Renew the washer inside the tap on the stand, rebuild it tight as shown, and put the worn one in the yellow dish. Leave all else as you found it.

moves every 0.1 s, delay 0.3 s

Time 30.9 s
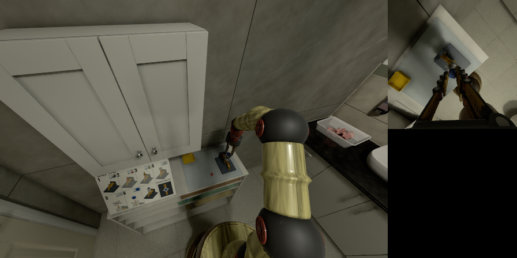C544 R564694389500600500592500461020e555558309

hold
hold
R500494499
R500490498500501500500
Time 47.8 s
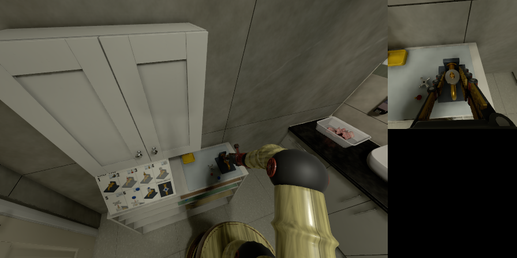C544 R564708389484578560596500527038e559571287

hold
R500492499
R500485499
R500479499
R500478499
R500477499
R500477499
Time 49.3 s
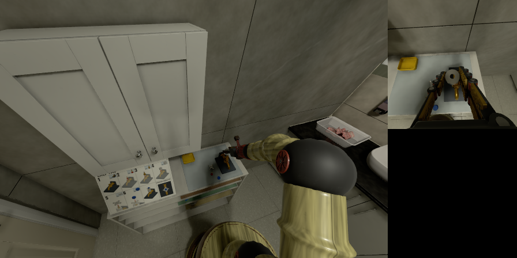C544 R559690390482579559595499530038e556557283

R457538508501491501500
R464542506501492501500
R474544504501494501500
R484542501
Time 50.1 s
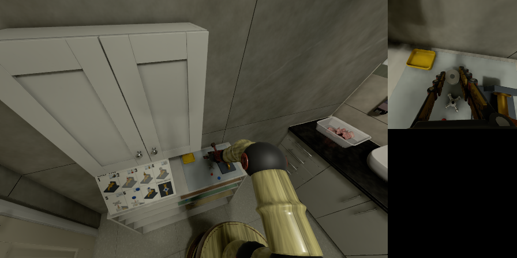C544 R526720398468579553586500551038e548581299

hold
hold
hold
hold
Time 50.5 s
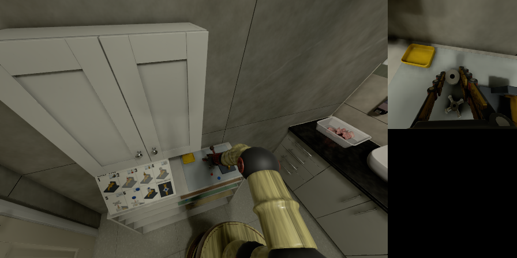C544 R525726398468578553585500552038e548586300

R502498499
hold
hold
hold
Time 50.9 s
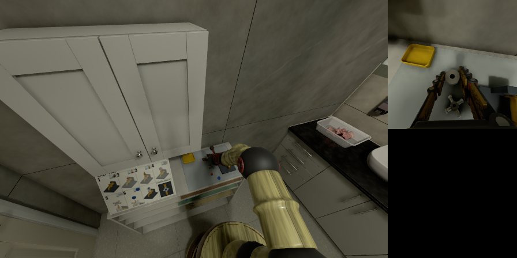C544 R525726398468578553585500552038e548586300

R501504499
R501509499
R501509499
R501505499
R501502499
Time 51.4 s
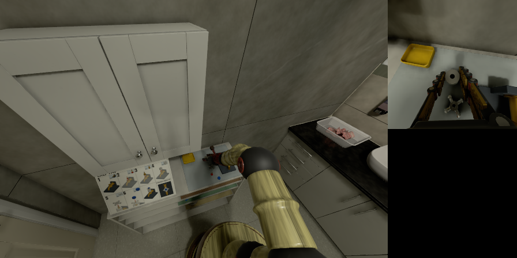C544 R526727398468578553585500552038e548587301

hold
hold
R501501498500500500512
hold
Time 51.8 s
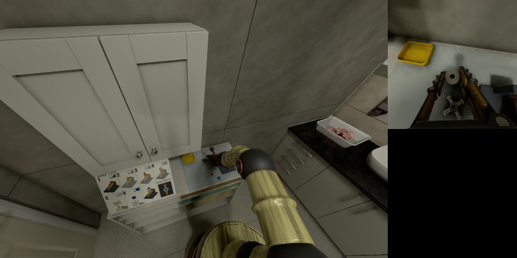C544 R526730398468578553585500552038e548590301

hold
hold
hold
hold
hold
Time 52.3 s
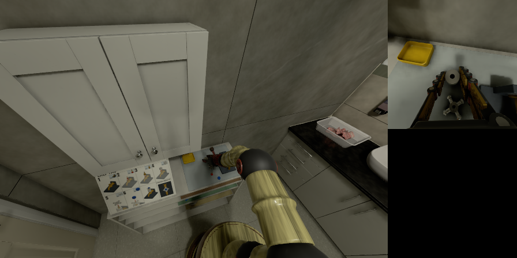C544 R526730398468578554585500552038e548590302

hold
R501493499
R501486499
R501479500
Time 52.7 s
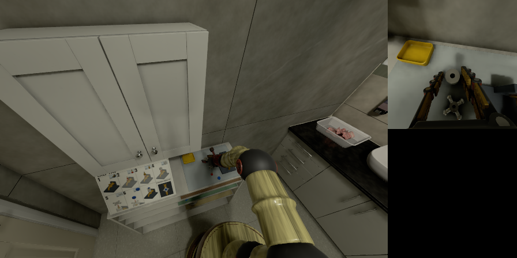C544 R526730398468578553585500552050e548590301

R502474499499500500492
R507466498497501499500
R514460497494502498500
R520461496490503497500
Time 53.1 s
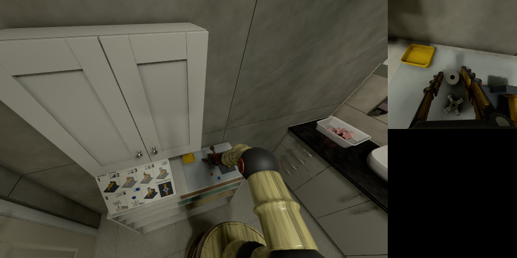C544 R526724398468578553585499552050e548586300

R524467495487503496500
R526472495487503496500e506464515
R528475494487504496500
R529476492487504495500
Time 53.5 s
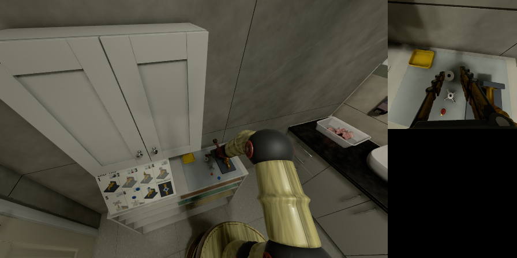C544 R532709397473584546587502549042e549569302

R530479492486505494500
R535478493483506492500
R540478491481506491500
R541483491482507490500
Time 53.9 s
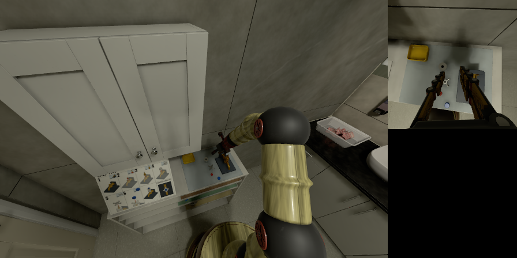C544 R543699394481593531590504543042e552554306

R536490492485506491500
R525499494489504493500
R515504496493502496500
R506504497497501498500
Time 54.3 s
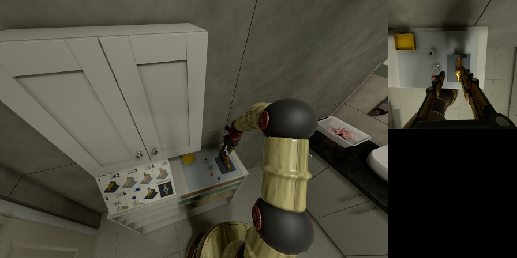C544 R559691390494599508594503533042e554550308

hold
R500498499
hold
hold
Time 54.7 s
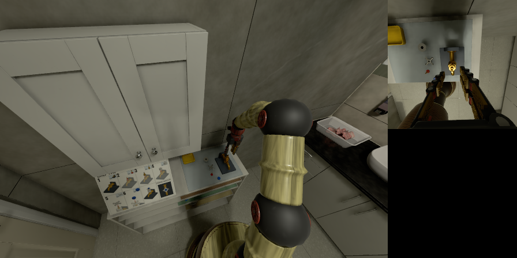C545 R565693389499600500595501530042e556553311

hold
hold
R499499499
hold
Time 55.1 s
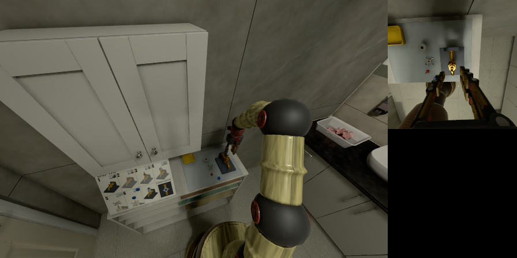C544 R565692389499600500595501530042e556553312

hold
hold
R501507499
R501517499
R500526498500500499500
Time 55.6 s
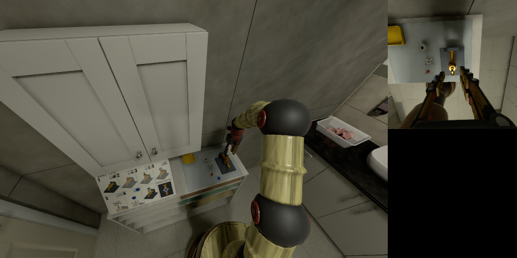C544 R564693389500600500595500530042e556553312

R500529499
R500526499
R500522498
R500515498
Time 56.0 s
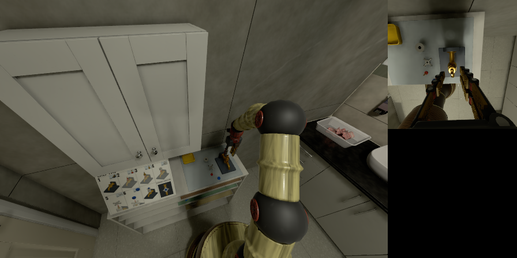C544 R565700389500600500595500530042e556556316

R500509498500500500460
R500503499500500500460
R500500499501500500460
hold
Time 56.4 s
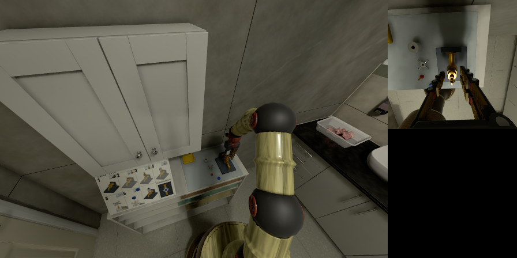C545 R564710389500600500595500530042e556562320

R501498499500500500460
hold
hold
hold
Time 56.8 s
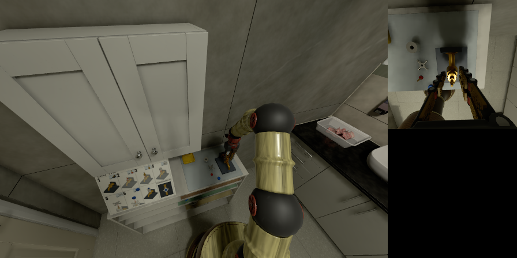C544 R564711389500600500595500530033e556562321

hold
R501499499500478500500
R501499499500456500500
R501499499500446500500
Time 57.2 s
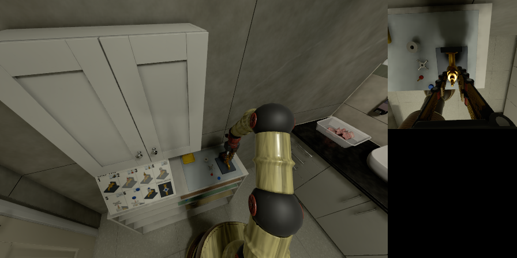C544 R565711389500600500595500530026e557562321

R501499499500445500500
R501499499500446500500
R501499499500447501500
R501499499500447501500
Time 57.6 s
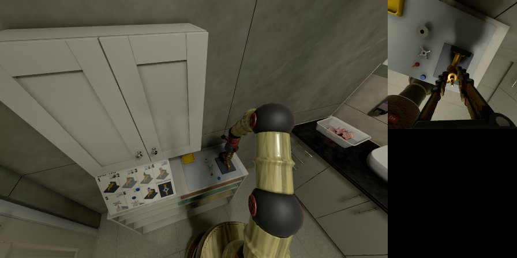C544 R564711389501600500575500566026e557562321

R501499499500446500500
R501499499500446500500
R501499499500446501500
R501499499500446501500
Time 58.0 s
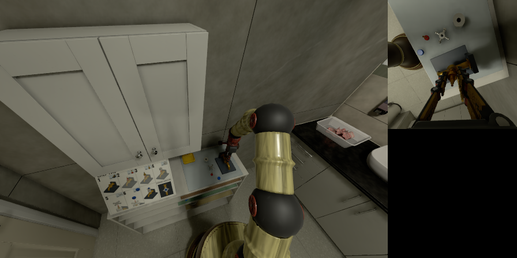C544 R565711389500600500504500600026e557562321

R501499498500447500500
R501499498500447500500
R501499498500446500500
R501499498500446500500
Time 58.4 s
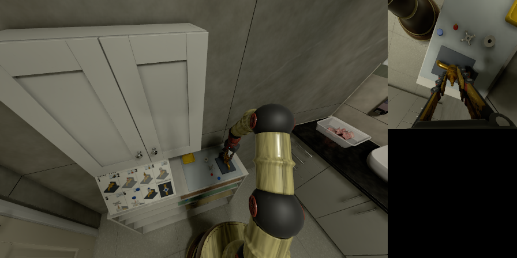C544 R565711389500600500424500565026e557562321

R501499498500446500500
R501499498500446501500
R502499498500447501500
R502499498500447500500
